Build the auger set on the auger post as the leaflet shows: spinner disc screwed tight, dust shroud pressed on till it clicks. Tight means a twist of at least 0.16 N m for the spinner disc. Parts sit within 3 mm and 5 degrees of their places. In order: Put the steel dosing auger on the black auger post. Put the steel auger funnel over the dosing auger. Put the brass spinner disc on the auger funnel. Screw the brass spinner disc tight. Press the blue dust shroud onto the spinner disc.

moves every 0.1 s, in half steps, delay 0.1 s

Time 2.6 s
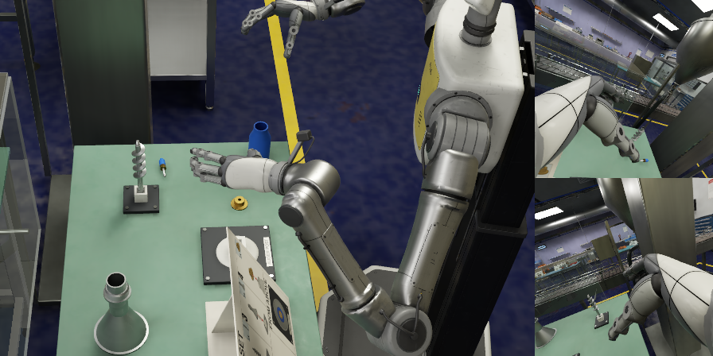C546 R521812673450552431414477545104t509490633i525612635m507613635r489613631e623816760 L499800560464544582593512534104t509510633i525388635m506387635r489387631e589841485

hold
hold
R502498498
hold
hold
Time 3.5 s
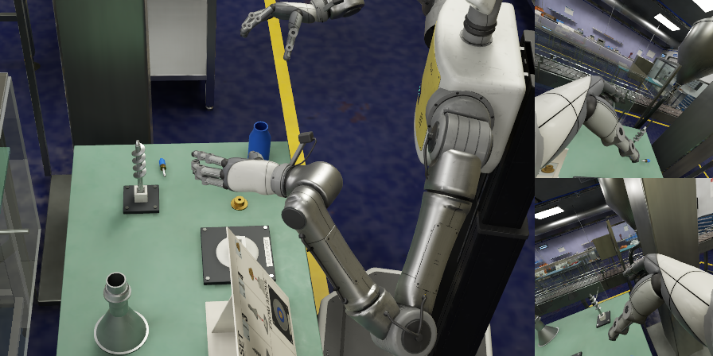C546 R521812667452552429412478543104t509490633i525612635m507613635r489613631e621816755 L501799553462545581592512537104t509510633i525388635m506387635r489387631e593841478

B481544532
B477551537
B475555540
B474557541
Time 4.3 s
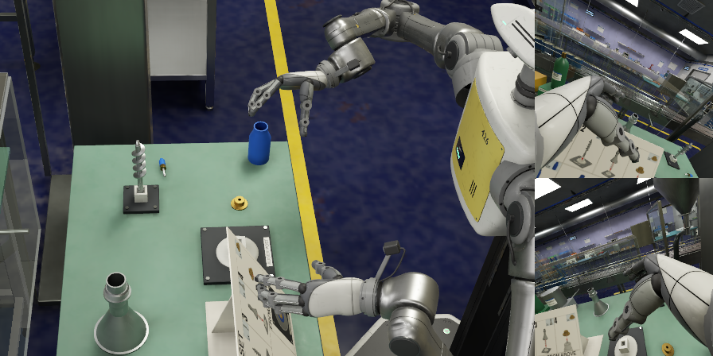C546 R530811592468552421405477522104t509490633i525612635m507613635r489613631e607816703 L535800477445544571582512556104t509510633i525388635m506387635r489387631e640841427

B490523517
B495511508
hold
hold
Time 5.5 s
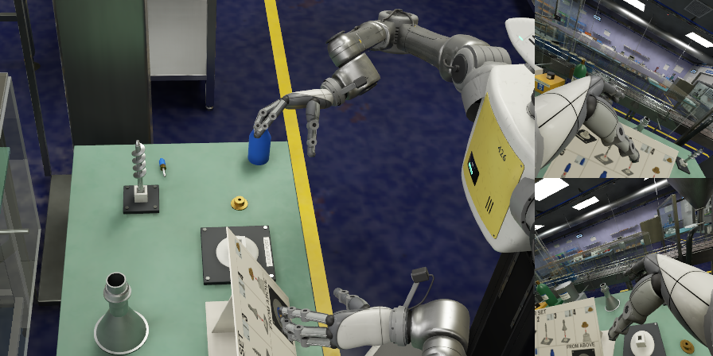C546 R532812583471552420405477520104t509490633i525612635m507613635r489613631e606816695 L541800468443544569580512558104t509510633i525388635m506387635r489387631e648841420

Rr499471498
Ri501500500r499437474
Rr501438447
Rr505464447
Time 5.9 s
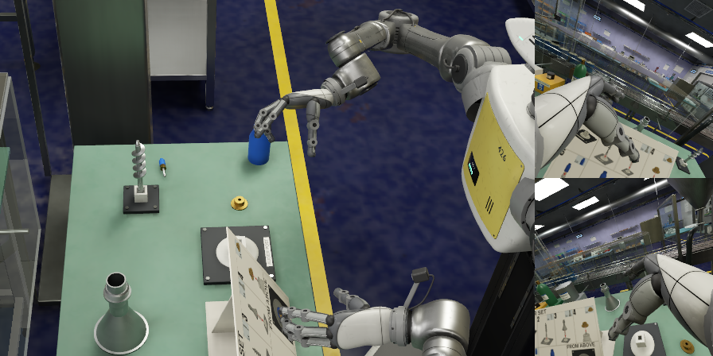C546 R532812583471552420405477520104t509490633i525612635m507613635r483564619e606816695 L541800468443544569580512558104t509510633i525388635m506387635r489387631e648841420

Rr503493467
Rr499499488
Rr500499495
R495494505496500499500t501505501i500497501m500497500
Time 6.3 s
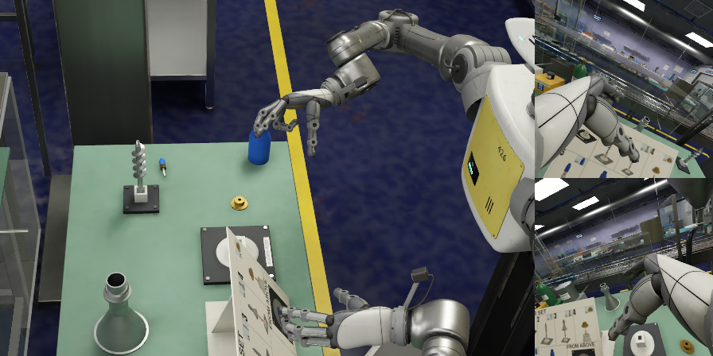C546 R532812583471552420405477520104t509490633i526612635m507613635r489544574e606816695 L541800468443544569580512558104t509510633i525388635m506387635r489387631e648841420

R475482521488500498500t501508501i500493501m500494500
R450482537484500498500t502510500i500490500m500491500
R428496552482500495500t502510500i500490500m500490500
R417514561482500495500t502510500i500491499m500489500
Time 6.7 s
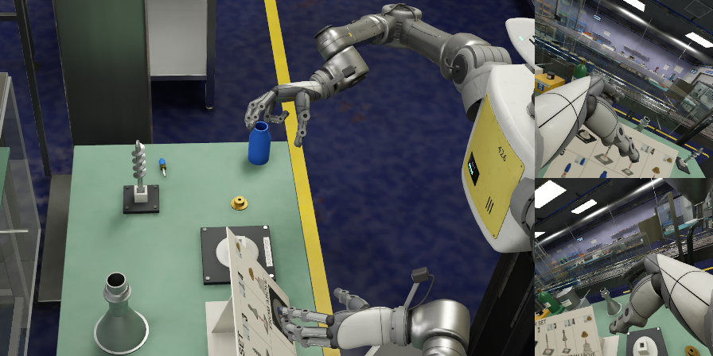C546 R522809590473544415404482521086t510501634i526601636m507604635r490543572e608811698 L541800468443544569580512558104t509510633i525388635m506387635r489387631e648841420

R414526563482500497500t502510500i500491500m500489500
R419532557484502498500t502511500i500490500m500489500
R428532548486502498500t502511500i500490500m500489500
R438532542488502500500t502510500i500489500m500489500
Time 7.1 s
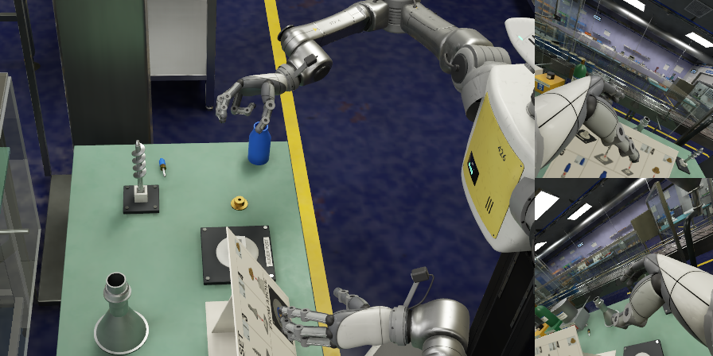C546 R504815602474535410404486523060t513514634i526590636m506590635r490543572e604798701 L541800468443544569580512558104t509510633i525388635m506387635r489387631e648841420

R437536546488504500500t500504500i500498500m500498500r500500499e439396489
R430546555486504498500t501517497i499492499m500492498r500500497e438426481
R425554556486502496500t500499500i500498500m500498500r499500500e441478473
R426564552486502496500t499500500i500498500m500499500r500500501e444514470
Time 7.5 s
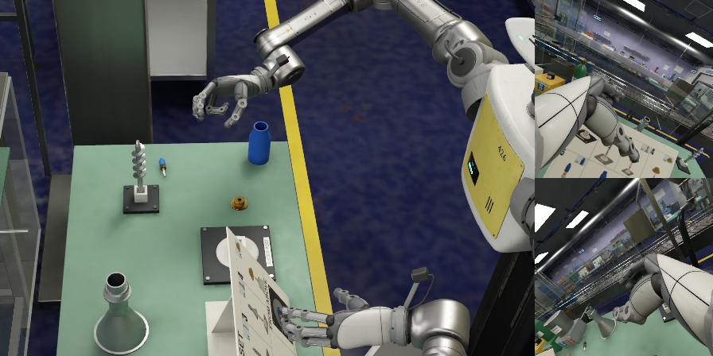C546 R491823612472526407404489526042t514525633i525582635m506583634r490543570e594783699 L541800468443544569580512559104t509510633i525388635m506387635r489387631e648841420

R430568549488502498500t499494501i500501500m500500501
R433570547488502498500
R433574543488504496500
R434576539490504497500
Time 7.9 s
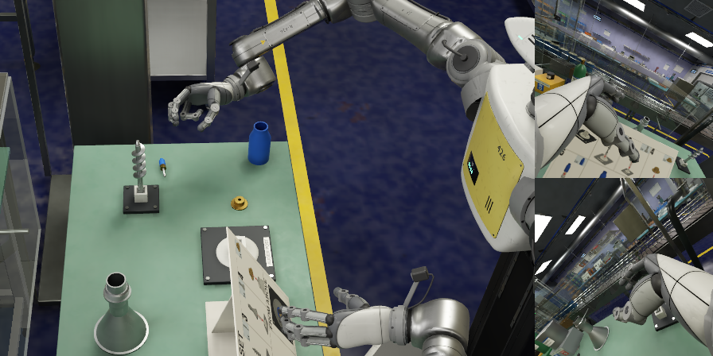C546 R473840624473516405404494526045t514520634i525582635m506582635r490543572e579790689 L541799468443544569580512558104t509510633i525388635m506387635r489387631e648841420

R432578537490506499500
R430580535488506498500
R438572524486506498500
R451558505486506498500
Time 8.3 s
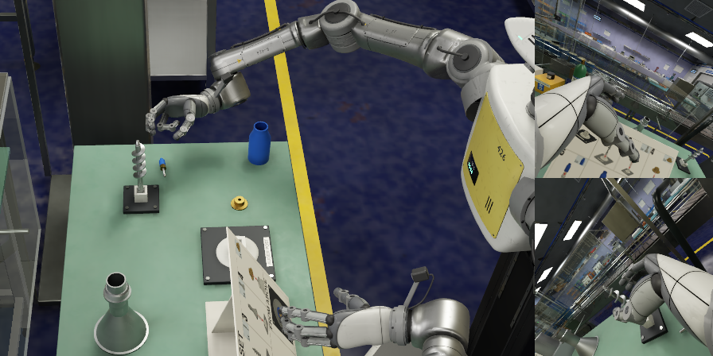C546 R460854631472509404404497528045t514520634i525582635m506581635r490543572e569802678 L541800468443544569580512558104t509510633i525388635m506387635r489387631e648841420

R468540496488506498500
R483522494492506499500
R492510497
R500502498
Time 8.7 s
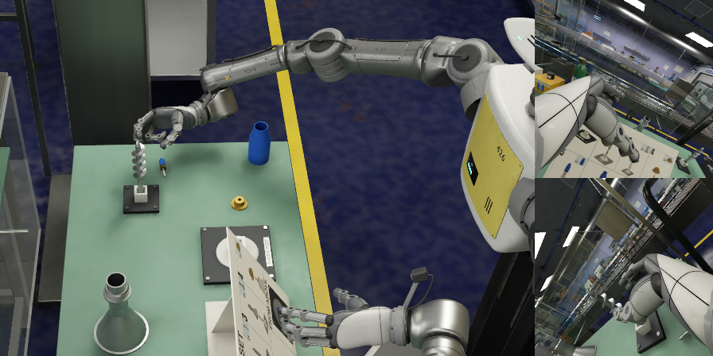C546 R453862631470502405405500530045t514520634i525582635m506581635r490543572e561813662 L541800468443544569580512558104t509510633i525388635m506387635r489387631e648841420

hold
hold
hold
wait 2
R504496499
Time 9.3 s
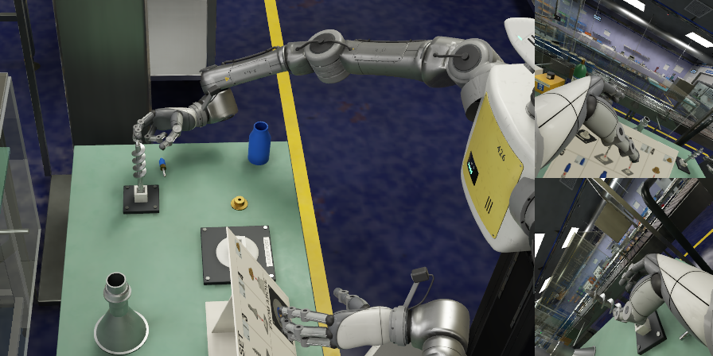C546 R453862631469502405405500531045t514520634i525582635m506581635r490543572e561813662 L541800468443544569580512558104t509510633i525388635m506387635r489387631e648841420

hold
hold
hold
R497498481
R491498464
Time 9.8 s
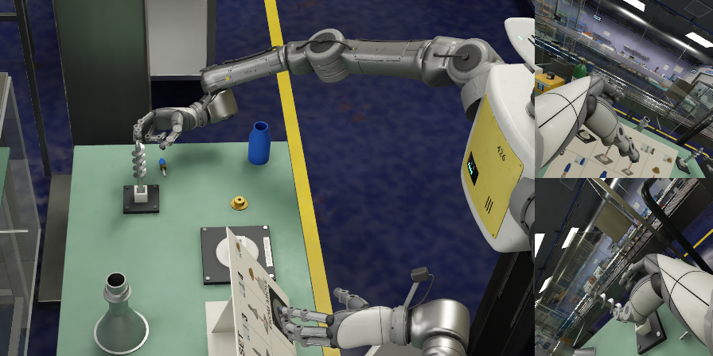C546 R453862631469502405405500531045t514520634i525582635m506581635r490543572e561813662 L541800468443544569580512558104t509510633i525388635m506387635r489387631e648841420

R488498456
R488498456
R490500458
R493500465
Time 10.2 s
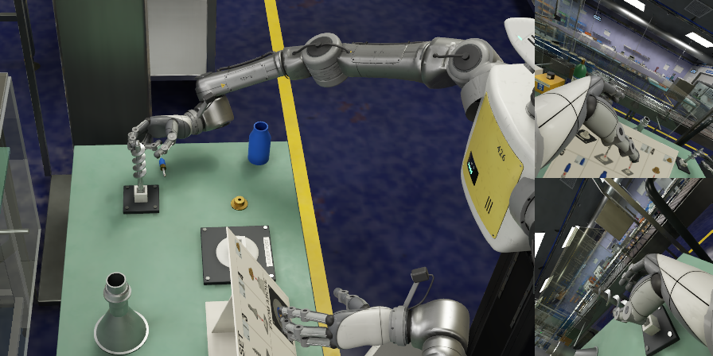C546 R450862623469502405405500531045t514520634i525582635m506581635r490543572e559814659 L541800468443544569580512558104t509510633i525388635m506387635r489387631e648841420

R494498469
R495496475
R498496486
hold
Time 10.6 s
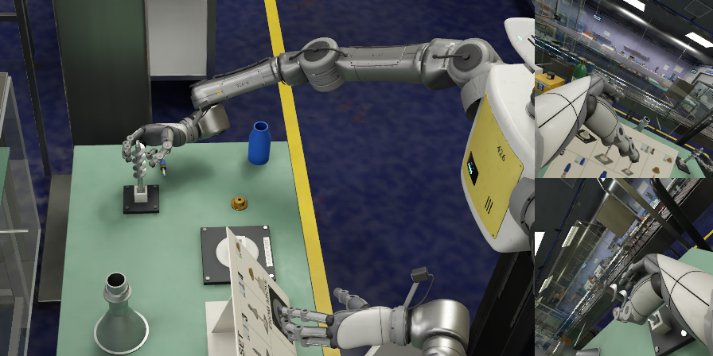C546 R448863616469502405405500531045t514520634i525582635m506581635r490543572e557815656 L541800468443544569580512558104t509510633i525388635m506387635r489387631e648841420

hold
hold
hold
R502498500t500501500i500499500m500498500
R502500500t501505500i500496500m500495500
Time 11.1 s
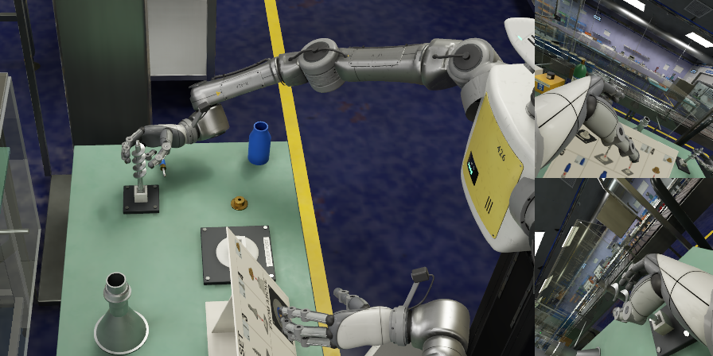C546 R448863616469502405405500531045t514520634i525582635m506581635r490543572e557815655 L541800468443544569580512558104t509510633i525388635m506387635r489387631e648841420

hold
Ri500496500m500495500
Rt500503500i500496500m500495500
Rt500503500i500496500m500495500
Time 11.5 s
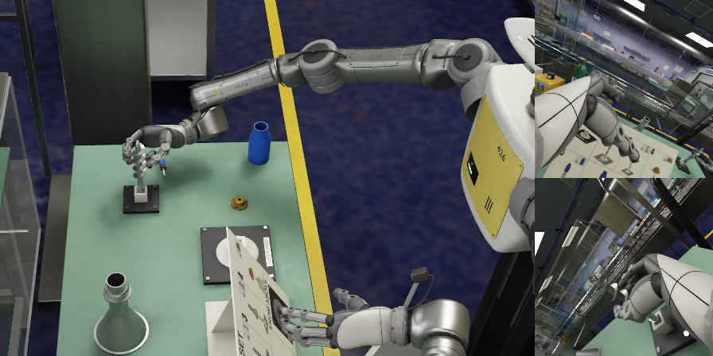C546 R448863615469502405405500531035t514525634i525577635m506575635r490543572e557815654 L541800468443544569580512558104t509510633i525388635m506387635r489387631e648841420

Ri500496500m500495500
Rt500503500i500496500m500495500
Rt500503500i500496500m500495500
Rt500503500i500496500m500495500
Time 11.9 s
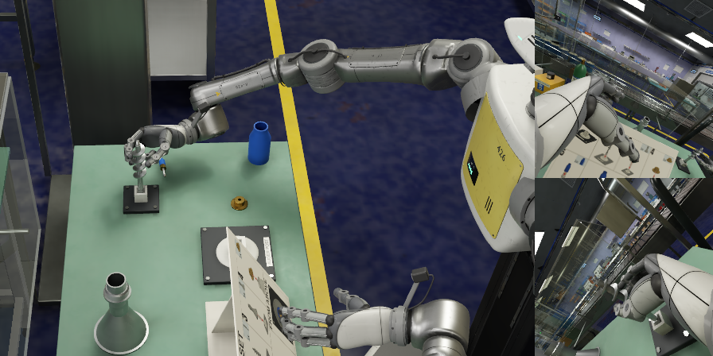C546 R448863616469502405405500531027t515528634i525573635m506569635r490543572e557815654 L541800468443544569580512558104t509510633i525388635m506387635r489387631e648841420

Rt501503500i500496500m500495500
Rt501503500i500496500m500495500
Rt501504500i500496500m500495500
Ri500496500m500495500
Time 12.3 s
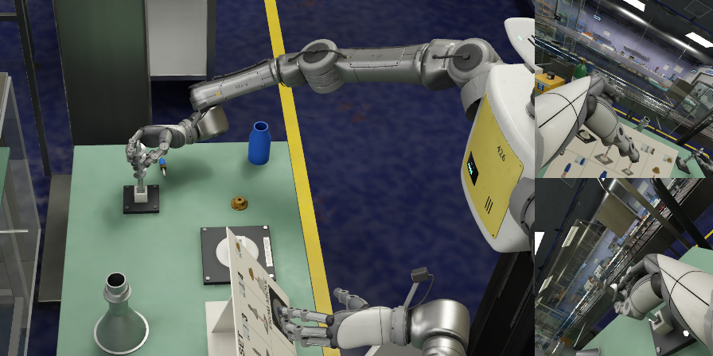C546 R448863616469502405405500531017t516532634i525567635m506563636r490543572e557815654 L541800468443544569580512558104t509510633i525388635m506387635r489387631e648841420

Rt501503500i500496500m500495500
Rt500501500i500496500m500499499
Rt500499500i500495500m500500499
R504496499i500495500
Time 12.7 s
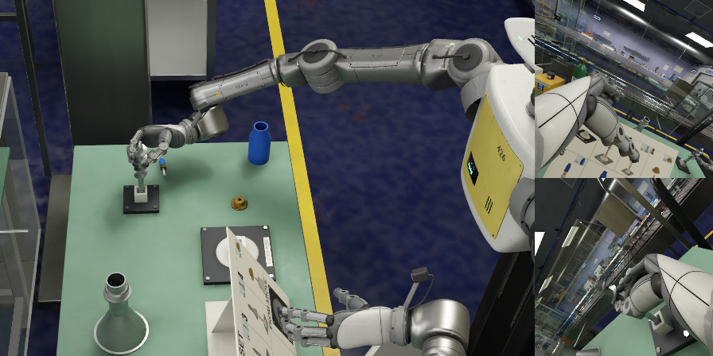C546 R448863616469502405405500531013t516533634i525564635m506560636r490543572e557815654 L541800468443544569580512558104t509510633i525388635m506387635r489387631e648841420

R504484499i500495500
R504472501i500494500
R502460500t500502500i500499500
R504452501t501507499i499498499m500498499r500500499
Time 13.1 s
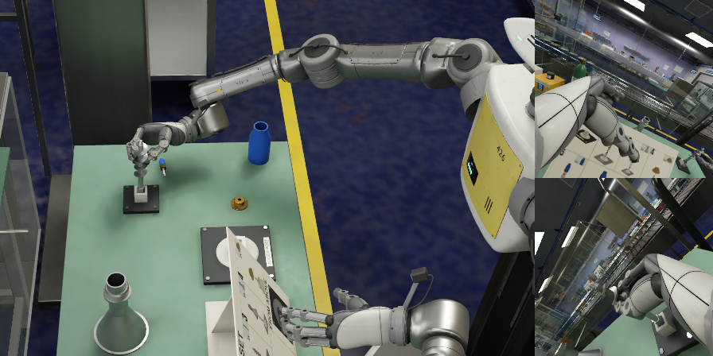C546 R448860615469502405405500531012t515531634i526558636m506560635r490543572e558813657 L541800468443544569580512558104t509510633i525388635m506387635r489387631e648841420

R508450503t501512497i499497498m500496498r500500497
R513450506t501514496i499495497m500495497
R531448512t501513497m500494498r500500497
R551444521t501513497i499493498m500493498r500500497
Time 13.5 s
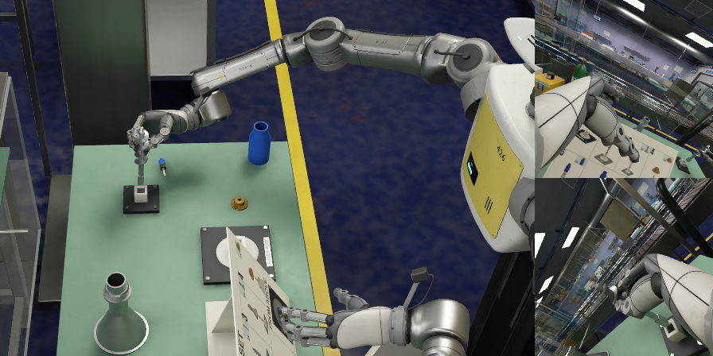C546 R451848617469502405405500531009t516534634i526558635m507560634r490543569e562804669 L541800468443544569580512558104t509510633i525388635m506387635r489387631e648841420

R568440530498498502500t501512497i499494498r500500497
R580440534498498502500t501512496r500500497
R586444534t501513496r500500497
R591448531t501513496r500501497
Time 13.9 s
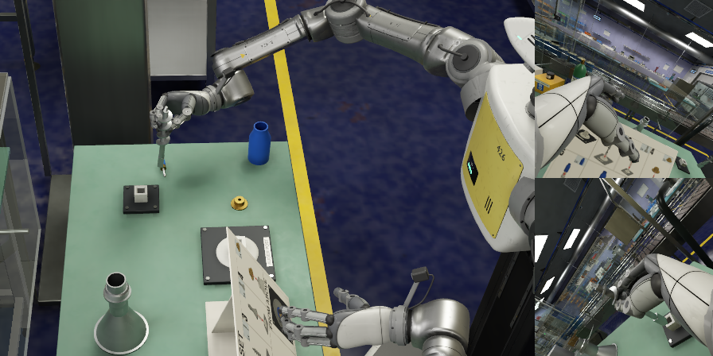C546 R464838622468502405405500532008t516534634i526557635m507559635r490543565e572797682 L541799468443544569580512558104t509510633i525388635m506387635r489387631e648841420

R593454527t501513496r500501497
R596460524t501513496
R601472516t501513496r500501498e565456542
R603486502t501513496
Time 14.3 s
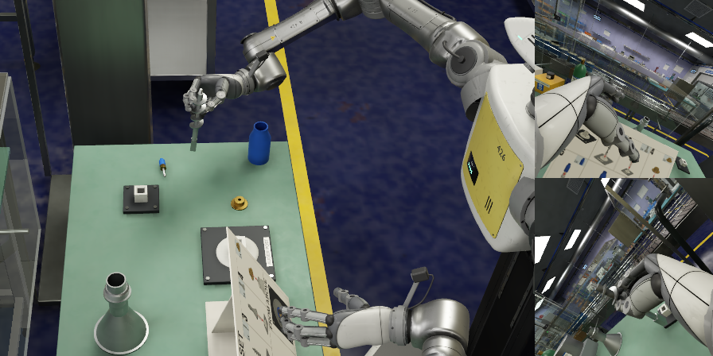C546 R487829628468502405405500532008t516534634i526557635m507559635r490544562e592785698 L541800468443544569580512558104t509510633i525388635m506387635r489387631e648841420

R596504477t501513497r499501499
R584518451t501513497i499496499r499502499
R563528428t501513497
R545532413t501514496
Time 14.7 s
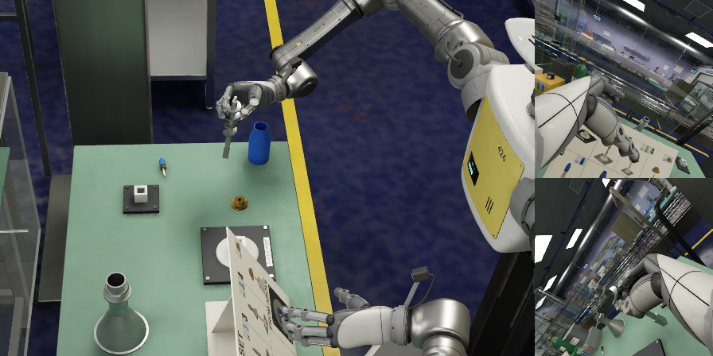C546 R503831621468502405405500532009t516534634i526558635m507559635r489546560e600784701 L541799468443544569580512558104t509510633i525388635m506387635r489387631e648841420

R532530406t501513496i498495498m499494497
R522526400t501513496
R516524399t501513496e480590467
R514522399t501513496i499495498e478590458
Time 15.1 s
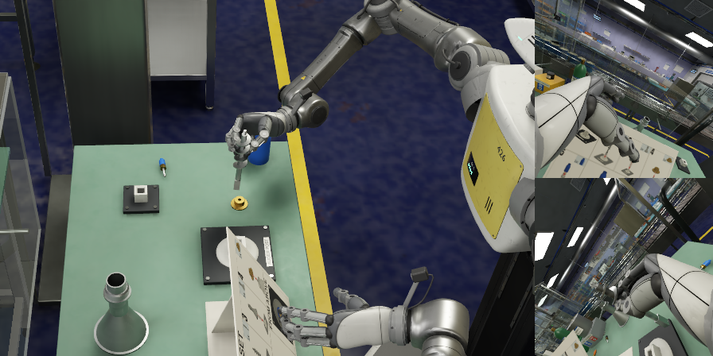C546 R509838600469502405405500531008t516534634i525558635m506559635r489547560e599801698 L541800468443544569580512558104t509510633i525388635m506387635r489387631e648841420

R510524398t501513496e475590452
R508528404500502500500t501513496e475586446
R504532426t501513496
R503532450t500513496
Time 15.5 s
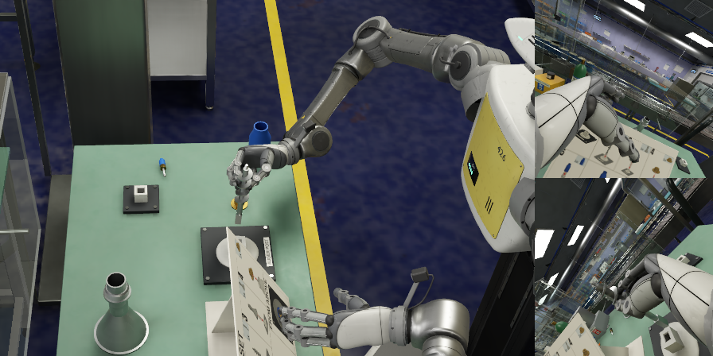C546 R510845578469502405405500531008t516534634i525558635m506559635r489547560e593823686 L541800468443544569580512558104t509510633i525388635m506387635r489387631e648840420

R504524472t500513496
R504512486t500513496
Rt500513496
R502498500t500513496
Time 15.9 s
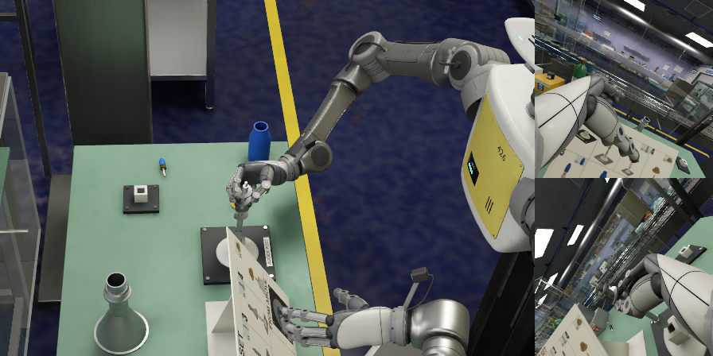C546 R510849573468502405405500532008t516534634i525558635m506559635r489547560e592827682 L541800468443544569580512558104t509510633i525388635m506387635r489387631e648841420

Rt500513496
Rt500513496
R500498500500498500500t500513496
R497502504499490496500t500513496
R493508507497482493500t500513496
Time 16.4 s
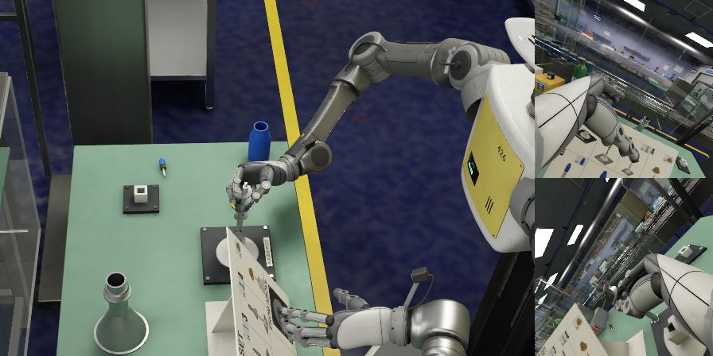C546 R510849573469502405405500531008t516534634i525558635m506559635r489547560e592827682 L541800468443544569580512558104t509510633i525388635m506387635r489387631e648841420

R491514509497480492500t500513496
R493516507499484492500t500513496i499496498
R499512504501500496500t500513496
R506508503500514498500t499513496
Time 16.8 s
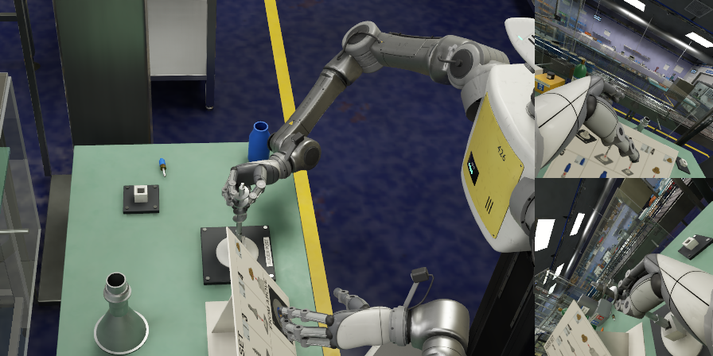C546 R508852574481501402402506519008t516534634i525558635m506559635r489547560e586820683 L541800468443544569580512558104t509510633i525388635m506387635r489387631e648841420

R506508501500510500500t499513497
R502506500500498500500t499513497
R500504500t499513496m500493497
Rt499513496
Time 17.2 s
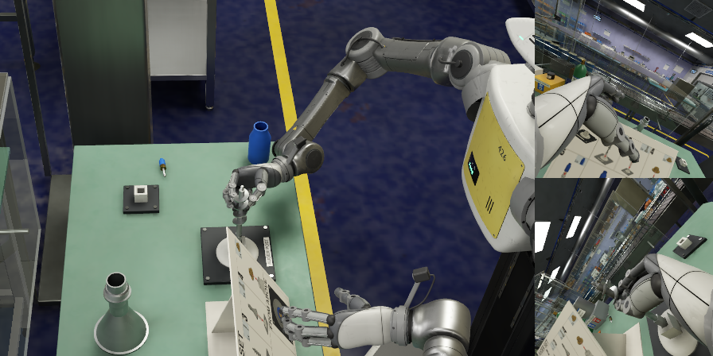C546 R508854575477501403403507523008t516534634i525558635m506559635r489547560e588823682 L541799468443544569580512558104t509510633i525388635m506387635r489387631e648841420

Rt499513496
Rt499513496
Rt499513496
Rt499513496i500496499
